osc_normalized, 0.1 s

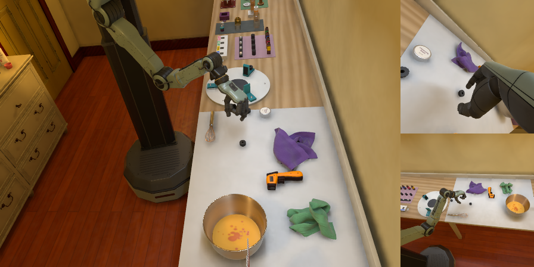R 547 498 104, 19 -18 -96, 64 77 -2, 29, tips 20 23 149, 20 90 150, 8 52 89, -14 48 80. Base. Camera 1621 335 1074, -72 -1 -70, 12 98 -14

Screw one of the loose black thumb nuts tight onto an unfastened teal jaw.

[0.154, 0.008, -0.010, 0.090, 0.080, -0.071, 0.56, 0.000, 0.000, 0.000, 0.000, 0.000, 0.000, 0.000, 0.000, 0.000, 0.000, 0.000, 0.000, 0.000, 0.000, 0.000]
